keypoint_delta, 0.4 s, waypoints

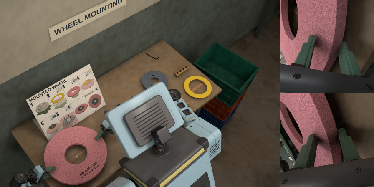R -133 1691 882, -59 63 -51, 48 78 41, 38. L -374 1691 674, 60 62 51, -47 79 -41, 39. Base. Camera 1733, 5 81 58, 100 -6 0

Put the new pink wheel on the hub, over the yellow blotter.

R495484496506512505498495498 L504483505501497500494514494 B500500500
